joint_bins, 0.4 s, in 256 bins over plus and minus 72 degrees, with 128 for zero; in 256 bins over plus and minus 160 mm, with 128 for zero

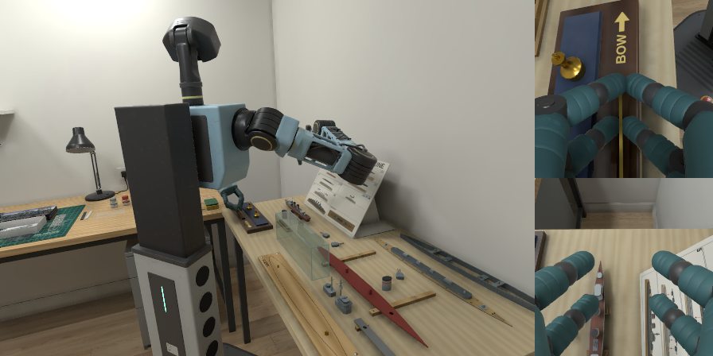R joints 42 53 -40 110 73 -56 82, 559 -140 251, 51 58 -64, 75 -66 0, 39, tips 19 -28 131, 19 27 131, -19 28 131, -19 -28 131. L joints 23 43 -43 99 92 -80 -15, 361 99 64, -31 -65 -70, -74 63 -26, 0, tips 19 8 130, 19 -6 130, -19 -10 131, -19 5 131. Torso joints 731. Base. Camera -670 -658 537, 83 48 -27, 49 -87 -6

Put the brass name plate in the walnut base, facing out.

128 128 128 128 128 128 128 89 128 128 128 128 128 128 128 128 128 128 128 128 139 116 123 106 133 113 133 0 128 128 128 128 128 128 128 128 128 128 128 128 128 128 128 128
